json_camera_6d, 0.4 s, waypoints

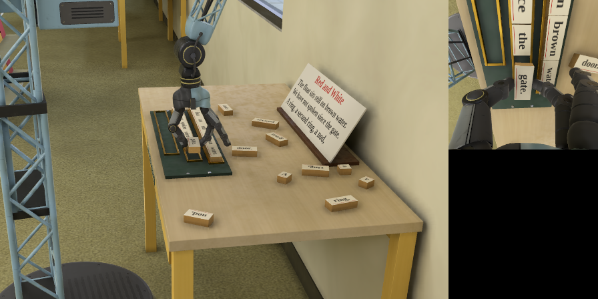R -96 -29 1877, 2 92 38, 99 -7 11, 31, tips 0 -28 175, 30 98 175, 0 26 178, -30 101 173. Base. Camera 754, 2 -93 -38
{"arm": {"position": [-0.096, -0.029, 1.877], "rotation": [-0.133, -0.376, 0.917, 0.991, -0.073, 0.114], "gripper": 0.031, "thumb": [0.000, -0.028, 0.175], "index": [0.030, 0.098, 0.175], "middle": [0.000, 0.026, 0.178], "ring": [-0.030, 0.101, 0.173]}, "base": [0.000, 0.000, 0.000]}

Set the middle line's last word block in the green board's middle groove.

{"arm": {"position": [-0.097, -0.032, 1.884], "rotation": [-0.185, -0.374, 0.909, 0.982, -0.092, 0.162], "gripper": 0.016, "thumb": [0.000, -0.020, 0.173], "index": [0.030, 0.095, 0.176], "middle": [0.000, 0.014, 0.174], "ring": [-0.030, 0.095, 0.176]}, "base": [0.000, 0.000, 0.001]}
